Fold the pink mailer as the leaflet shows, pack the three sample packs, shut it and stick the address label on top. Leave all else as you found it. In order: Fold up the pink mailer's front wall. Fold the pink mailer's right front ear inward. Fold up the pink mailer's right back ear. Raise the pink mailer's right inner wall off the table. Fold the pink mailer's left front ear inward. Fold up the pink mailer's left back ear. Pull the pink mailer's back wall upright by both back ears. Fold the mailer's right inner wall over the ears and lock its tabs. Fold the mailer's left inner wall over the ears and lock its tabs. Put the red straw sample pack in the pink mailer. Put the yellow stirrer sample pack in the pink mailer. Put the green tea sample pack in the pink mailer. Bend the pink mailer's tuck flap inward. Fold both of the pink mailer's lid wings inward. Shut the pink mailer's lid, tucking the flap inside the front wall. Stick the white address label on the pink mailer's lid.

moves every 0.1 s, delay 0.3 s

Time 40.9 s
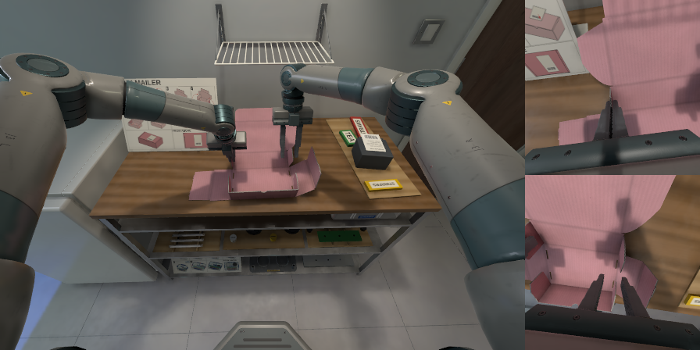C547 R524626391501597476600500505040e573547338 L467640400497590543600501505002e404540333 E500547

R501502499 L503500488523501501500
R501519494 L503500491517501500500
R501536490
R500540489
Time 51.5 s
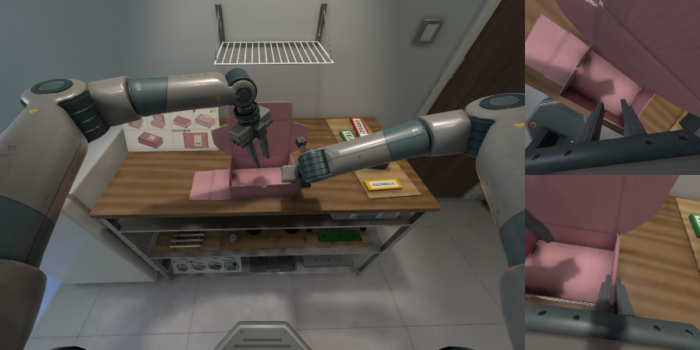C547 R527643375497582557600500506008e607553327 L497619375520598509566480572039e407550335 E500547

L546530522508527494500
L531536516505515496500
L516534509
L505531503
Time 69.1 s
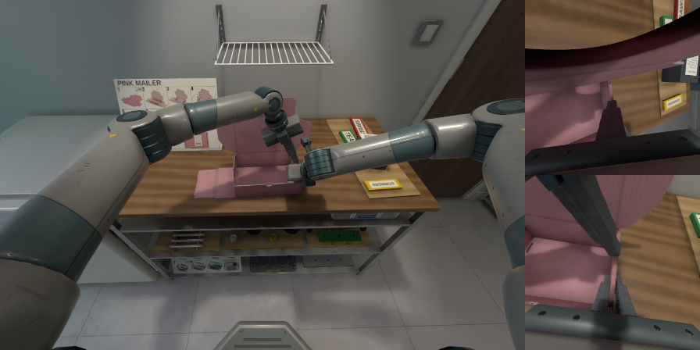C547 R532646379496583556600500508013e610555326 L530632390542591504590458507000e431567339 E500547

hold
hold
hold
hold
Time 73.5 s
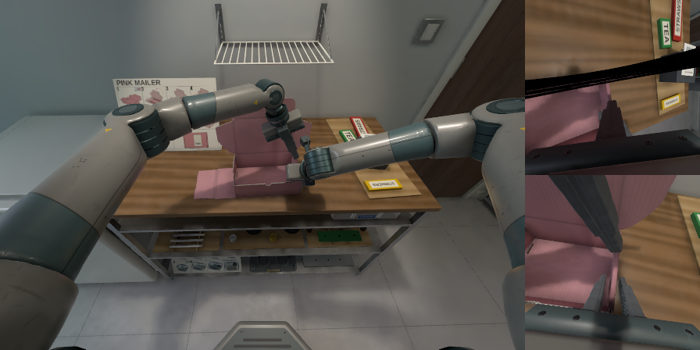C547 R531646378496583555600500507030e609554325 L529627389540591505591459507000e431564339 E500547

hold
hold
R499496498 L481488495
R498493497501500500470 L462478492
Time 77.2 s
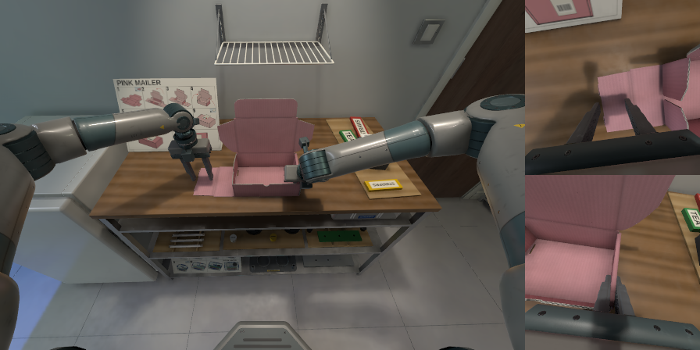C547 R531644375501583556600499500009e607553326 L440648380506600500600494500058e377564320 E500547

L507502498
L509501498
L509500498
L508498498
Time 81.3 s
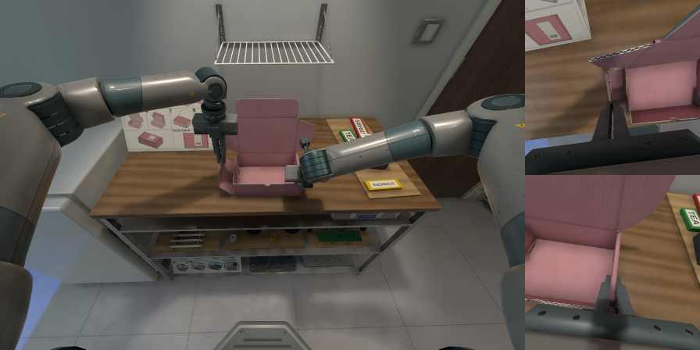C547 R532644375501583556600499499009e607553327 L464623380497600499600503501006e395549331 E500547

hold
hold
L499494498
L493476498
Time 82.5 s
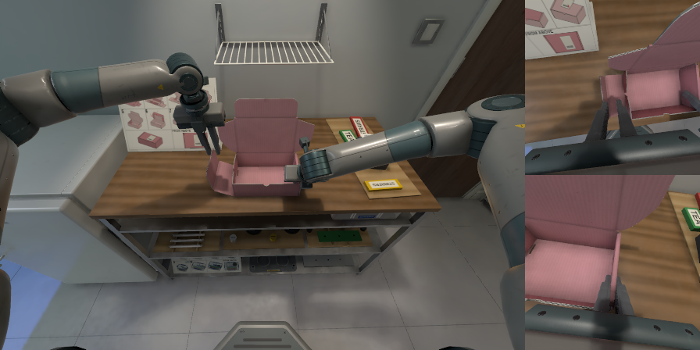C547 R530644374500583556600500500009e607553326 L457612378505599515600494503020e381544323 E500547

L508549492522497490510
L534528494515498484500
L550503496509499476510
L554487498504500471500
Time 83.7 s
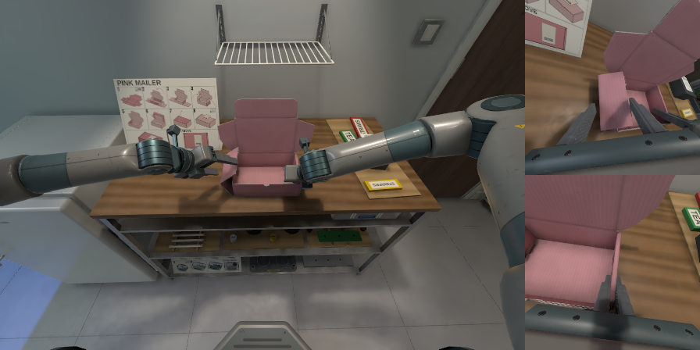C547 R531644375500583556600500500009e608554326 L468626374546569556582443501076e358571302 E500547

L517535499497500516500
L509535501498500522500
L502521500499500527492
L497519497499500530500
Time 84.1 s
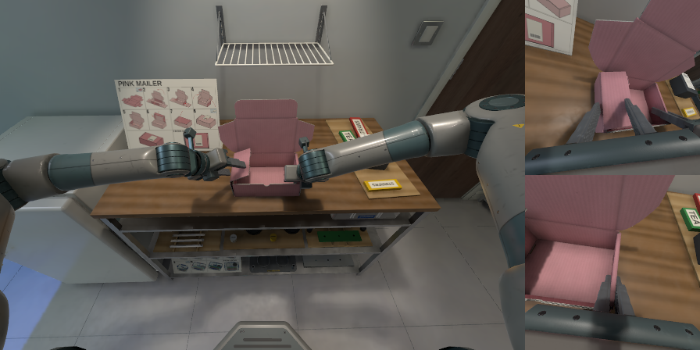C547 R531644375501583556600499500009e607553328 L475631375542571557586448501057e365575310 E500547

L494519497499500531483
L489519498499500529500
L489518498499501524490
L489513499499501516466
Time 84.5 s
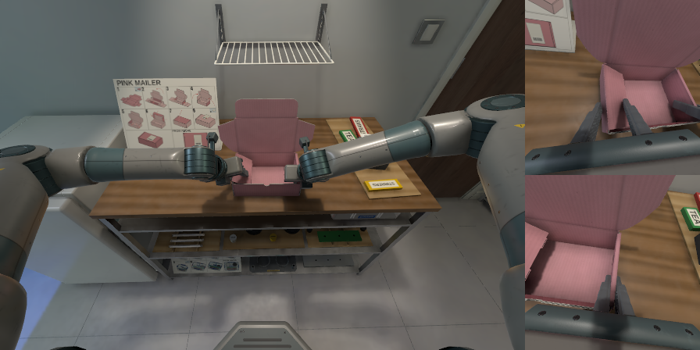C547 R531644375501583556600500499009e607553327 L476637375524579557595470501050e378575319 E500547

L492509498
hold
hold
L498504498499499501500
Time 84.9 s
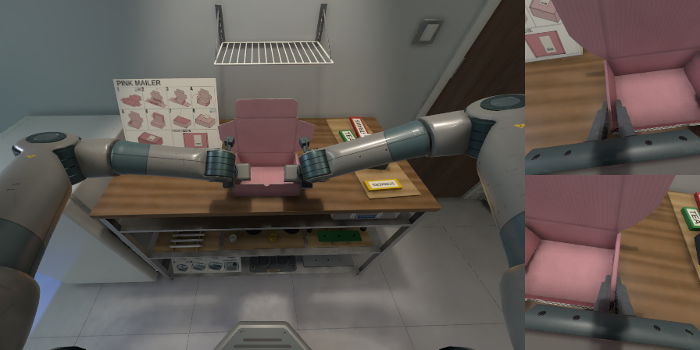C547 R531644375501583556600500499009e607553327 L473642375501582557600498501014e389572326 E500547

hold
L499503498
hold
hold
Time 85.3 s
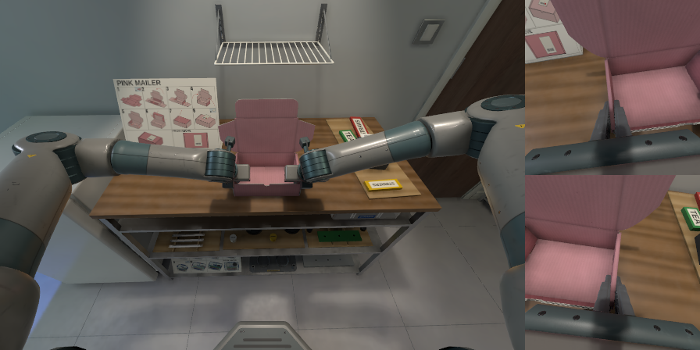C547 R531644375500583556600500499009e607553327 L472643375501582557600499500009e389572326 E500547

hold
hold
hold
hold
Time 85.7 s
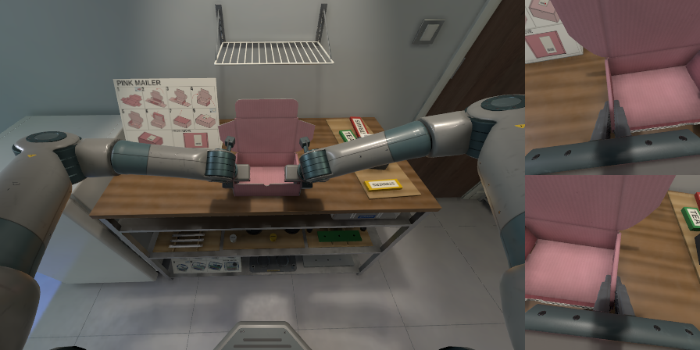C547 R531644375500583556600500499009e607553326 L472643375501583556600499500008e389572326 E500547

hold
hold
R498498499501500500521
hold
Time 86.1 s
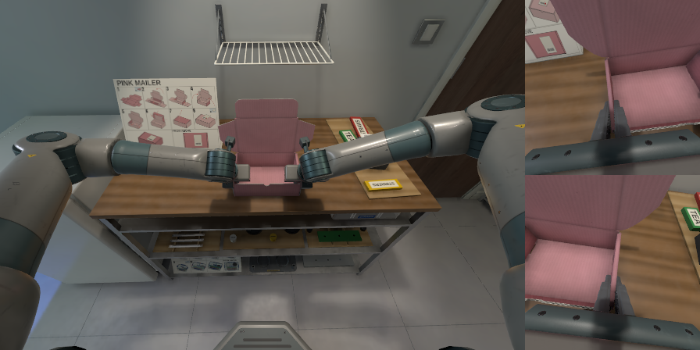C547 R531644375501583556600500499009e607553327 L472643375501583556600499500008e389572326 E500547

hold
R500500499500500500500
R501487495
R502464487
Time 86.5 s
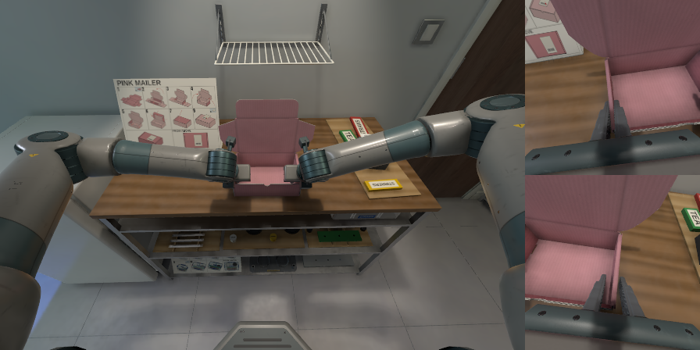C547 R530644375500583556600500500030e607553327 L472643375500583556600500501008e390572327 E500547

R501442480497499503500
R498430474491498506500
R483436483485497511500
R461453500481496513500
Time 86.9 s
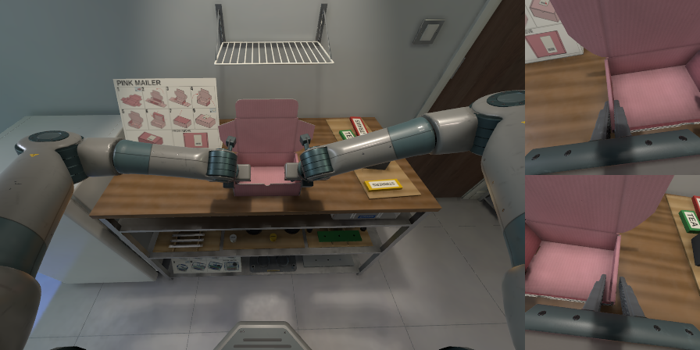C547 R531638373500583556600500500030e608551326 L472643375499583556600500501008e390572327 E500547

R441472516479495515470
R427486528478495516500
R420493529478495516500e448512527
R417498526478495516500e441520528
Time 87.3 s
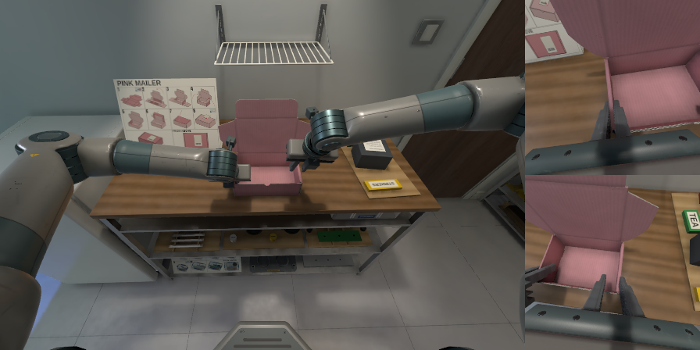C547 R525621370490590543599510502030e613539323 L472643375499583556600500501008e390572327 E500547

R415501521479495516500e436527527
R414503518480495516500
R420511517483496514500
R433525519
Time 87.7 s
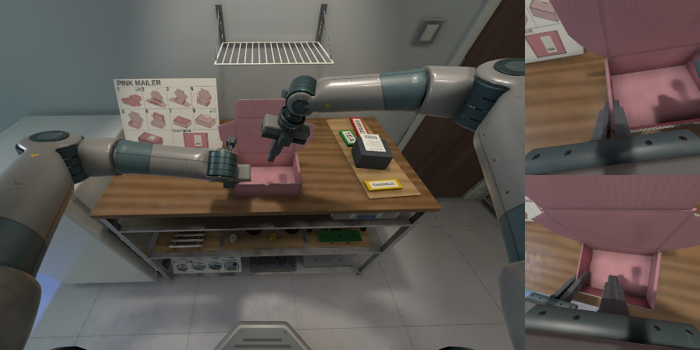C547 R501619378474594520596527502000e599540330 L472643375499583556600500501008e390572327 E500547

R453535517
R473537511
R488531505 L498503499
R497522501 L497503499
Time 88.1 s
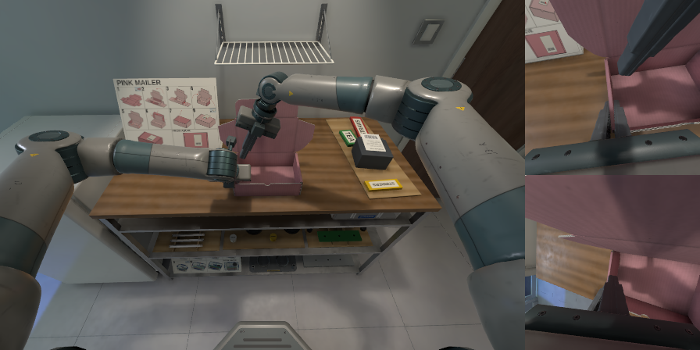C547 R480621383461592503592539501000e578550337 L473643374500583556600500501008e390572327 E500547

R500514500 L496503499500500500510
R501509500 L496503499500500500505
R501511500500500500500
R501513500 L498499500
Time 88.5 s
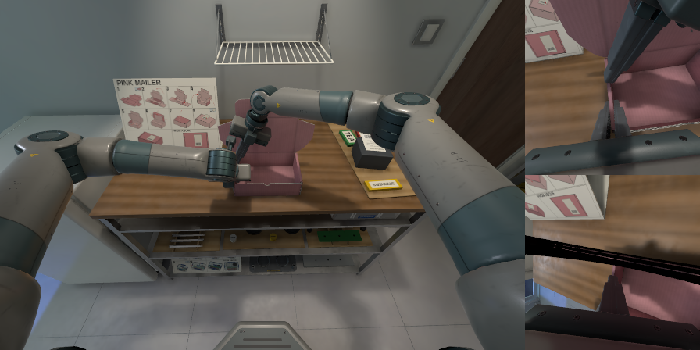C547 R473631386459591501591541500000e570558338 L472643375500583556600499501010e390572327 E500547

R501517500 L499500500
R501520500 L499501500
R501522500 L499502500
R501522500
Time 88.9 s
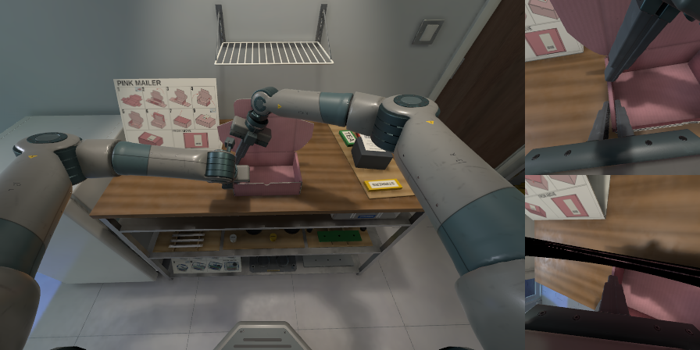C547 R472632387458591501591542500000e570559339 L472644375500583556600499501014e389572326 E500547

hold
hold
hold
hold
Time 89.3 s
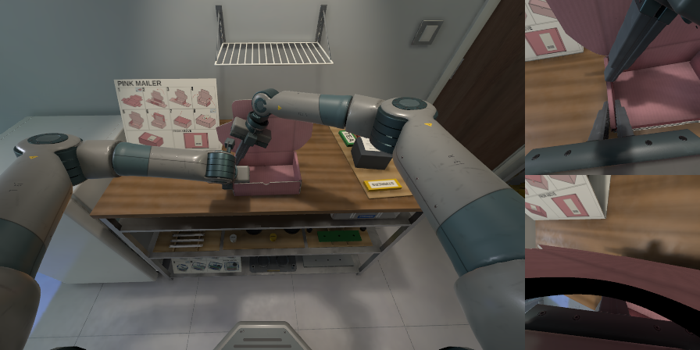C547 R472632387457590501590543500000e570560339 L472644375500583556600499501014e389573327 E500547

hold
hold
L499501502
L498501502
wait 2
R503501499 L500499502500500501516
R503484499 L501497502
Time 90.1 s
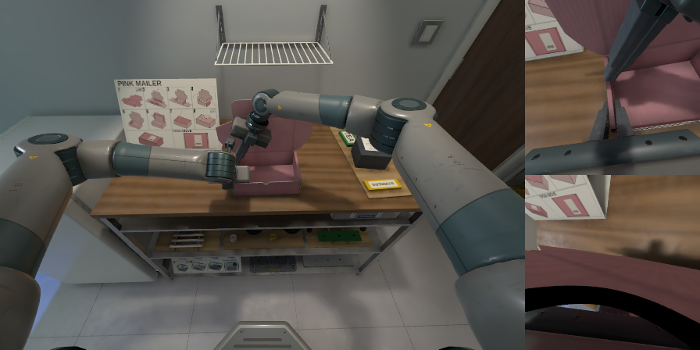C547 R472632388456590501590544500000e570561339 L471644375500583556600499501014e389573327 E500547

R502480499 L502497501
hold
R502486497
hold
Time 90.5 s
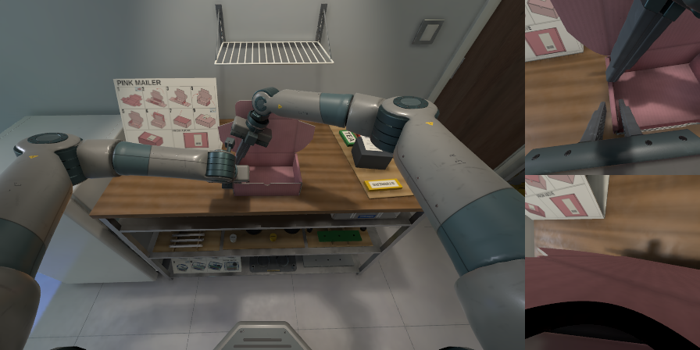C547 R473631387458591500591542500000e571559338 L471644375500583556600500501030e389572326 E500547

hold
R501500500
hold
hold
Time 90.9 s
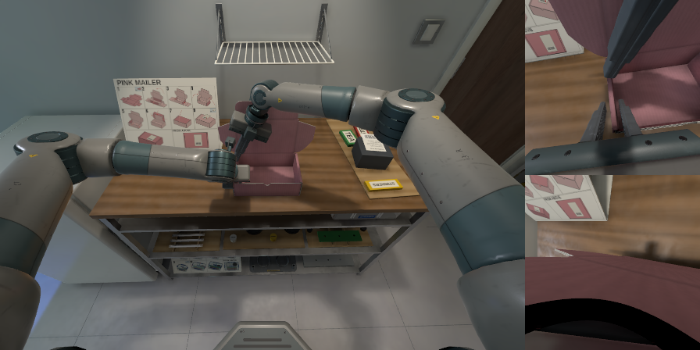C547 R473627386459591502591541500000e571556338 L472644375500583556600500501030e390572326 E500547

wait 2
L501499499
L502499498
L502499497
hold
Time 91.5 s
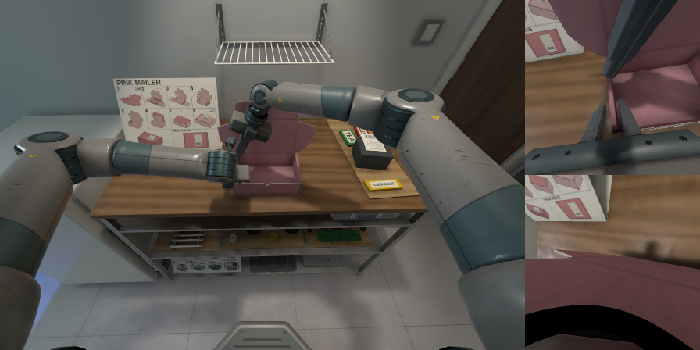C547 R473627386459591501591541500000e571556338 L472644375500583556600500501030e390572326 E500547

hold
hold
L500499499
hold
R503498498
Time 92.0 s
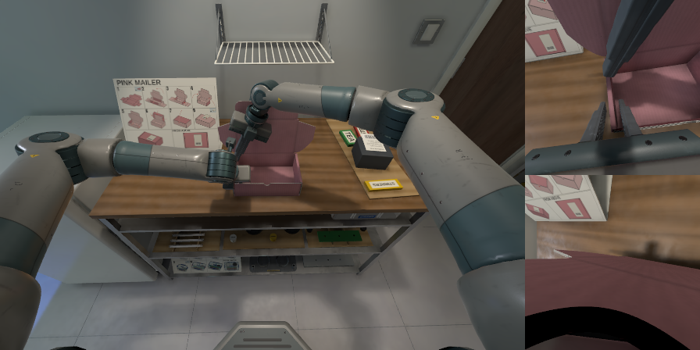C547 R473627386459591501591541500000e571556338 L472644374500583556600500501030e390572326 E500547

R521489496e517491498
R542478492 L501496498
R560472482 L501478494
R568473469500500500500 L501456487
R568479456500500498500 L496439477499500500500
R565484448500500495540 L489436467497500500530
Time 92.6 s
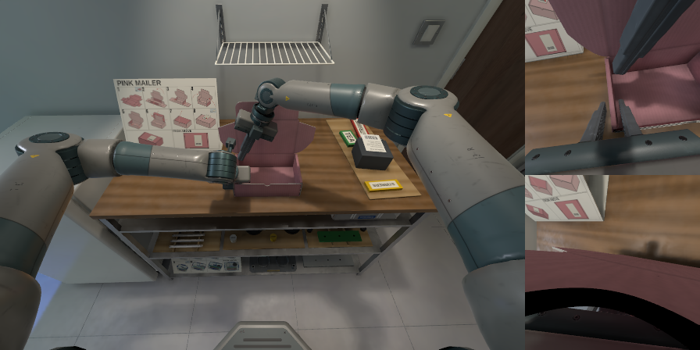C547 R480625385459591502591541500000e576554337 L472644374500583556600500501030e390572326 E500547

R562487443500500491540 L478446455491500500500
R561489440500500488540e550476474 L469459445485500500500
R561490440501500487530e545474473 L463470438480500500500
R561490440501500486500e542474472 L460476434477500500500
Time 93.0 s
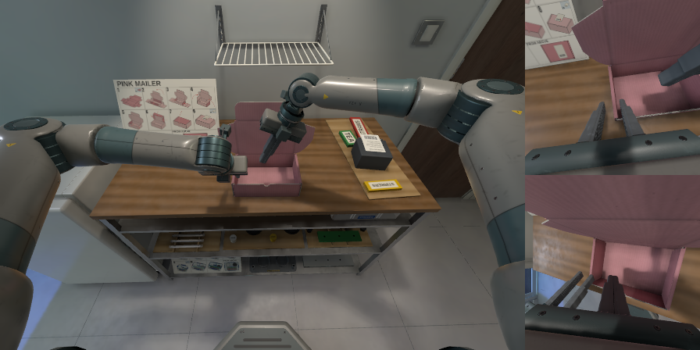C547 R500618373461592503592539500015e598548331 L470627367500584555600500501050e387564326 E500547

R561490440501500486500e538476472 L459478432476500500500e461476470
R562490440501500485500e536477471 L459479432476501500500e460478469
R562490440501500485500e534479470 L459480431476501500500e461480467
R562490440501501485500e533481469 L460481434476501500500
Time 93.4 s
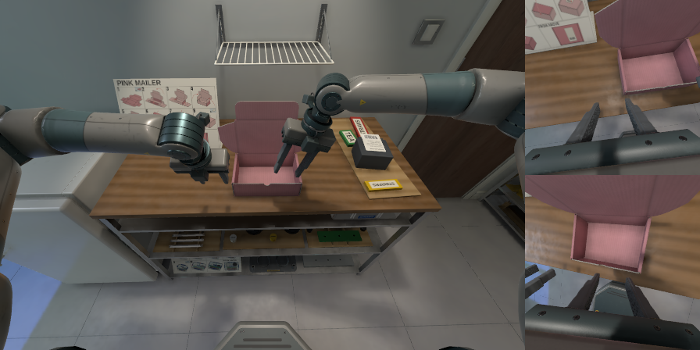C547 R519615355474596505596526500060e614540322 L459617349500593538600500500060e377554321 E500547

R561490440500501485500e533483468 L470485449481500500500
R559491442500501486500e530486468
R545493456500500489500
R528496474 L498499495
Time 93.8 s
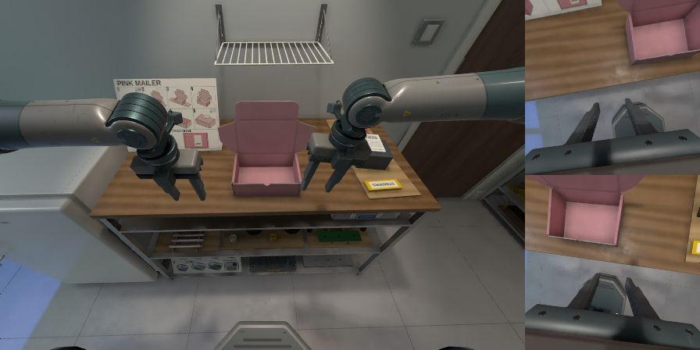C547 R538612337488599507599512500060e625533312 L447611329500599514600500499060e364548311 E500547

hold
hold
hold
R500499498
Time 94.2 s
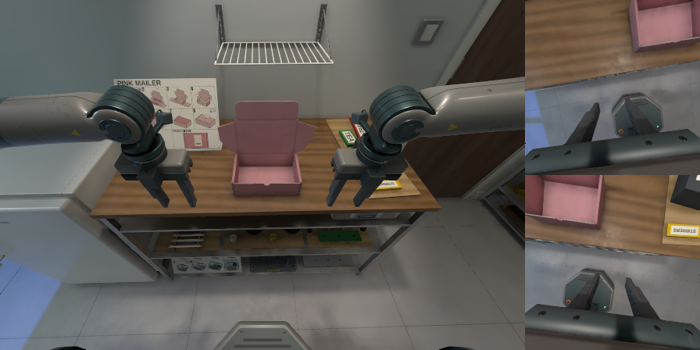C547 R551610325499600508600501500060e633529304 L444609325500600507600500500060e360546307 E500547

hold
B506496500
B517488500
R501500501 B531478501
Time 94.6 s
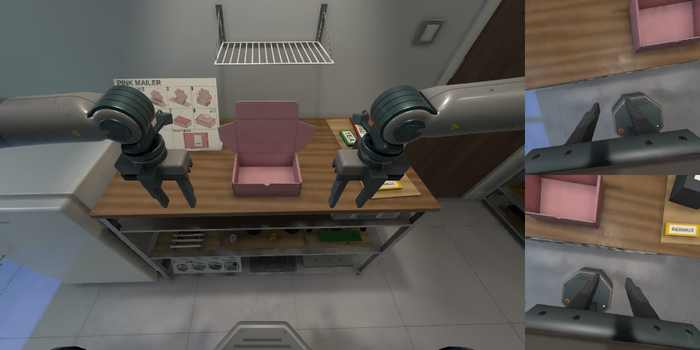C547 R551610324500600507600500500060e634529303 L444610324500600507600500500060e360546307 E500547

B541471501
B547467501
B547467501
L499498496 B543469501
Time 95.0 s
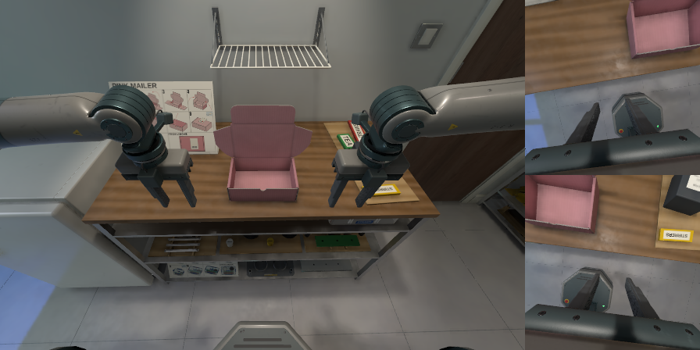C547 R552609325500600507600500500060e633529303 L444610325501600507600499500060e360546306 E500547

B535475501
B524483501
hold
hold
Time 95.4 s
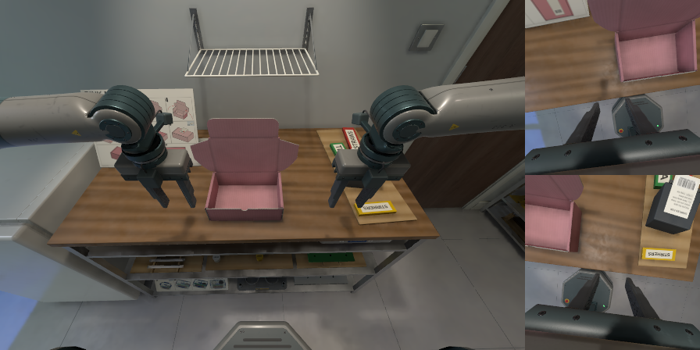C548 R551610323500600507600500500060e632529300 L444610324500600506600500500060e358546304 E500547

hold
hold
hold
hold
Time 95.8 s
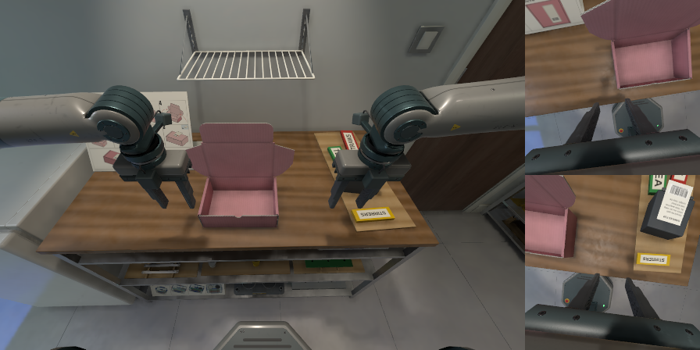C547 R551609323500600507600500500060e634529303 L444609323500600507600500500060e360546306 E500547

hold
hold
hold
R495515519 L494488514498490498500
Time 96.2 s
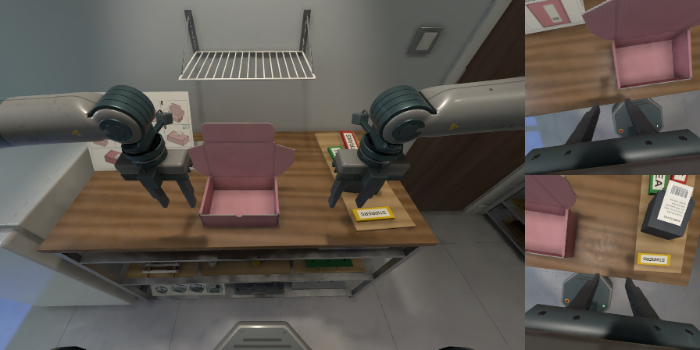C547 R551610324500600507600500500060e634529303 L444610324500600507600500500060e360546307 E500547

R492530539500503501500 L489477530496479496476
R494537553500516506500 L486469541493465493500
R499532557500531510500e501526505 L485468542491455491500
R507523556501543514500 L486467540490449490500
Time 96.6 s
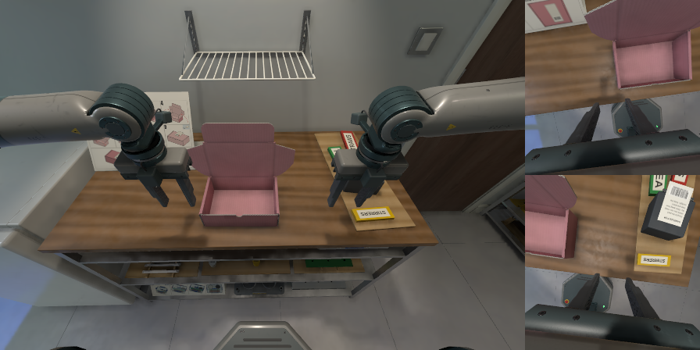C547 R551610325500600507600500500060e634529304 L444609325500600507600499501060e360546307 E500547

R515514554501548516520 L487467538490446490500e494490492
R521508554502550518500 L488468539490445490500e496490494
R526504555502551518500 L489470541490445490500e498490496
R528502556502552518500 L490475545490445490500
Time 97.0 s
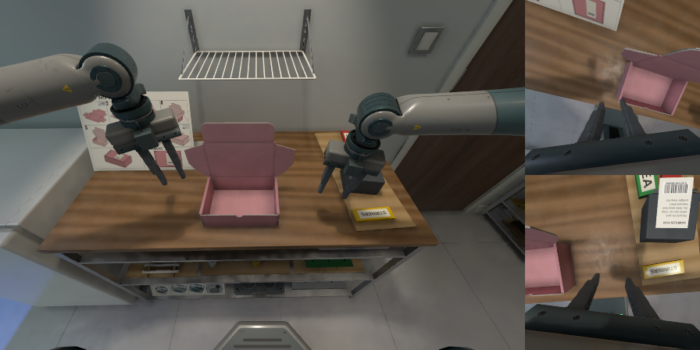C547 R550620341494600507597508476060e632537307 L439600337508600499590494542036e358543303 E500547

R529499556502552518500 L493481548490446490500
R530498555501552518500 L498496553492451491500
R531498555501551518500e509511490 L504510553493459492500
R532498555501551517500e506507493 L505514540496473495500
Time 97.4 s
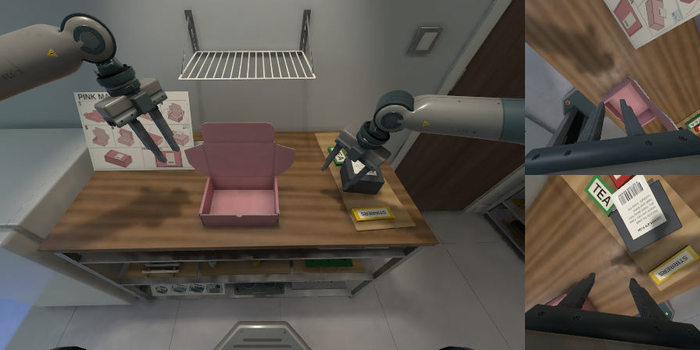C547 R558623361480597516562526426080e639543301 L435590352522598496544494590036e356540302 E500547

R532498555502551517500 L504510524
R532498554502551517500
R532497554502551517500
R533497554502551517500
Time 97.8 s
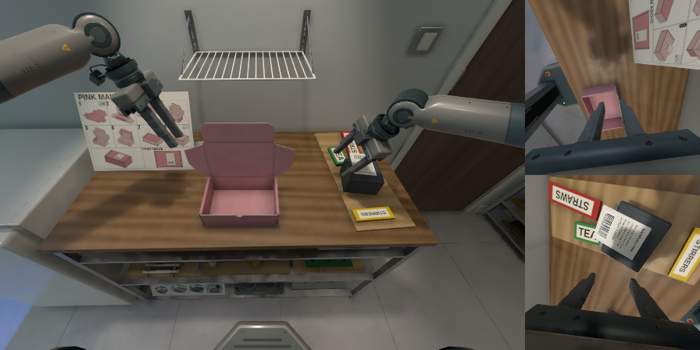C547 R567623378475592529509532406080e642547297 L436591367530595499503500600036e359541305 E500547

R534499554501551517500
R534499554501551517500e488506515
R534499554501551518500
R534498553502551517500
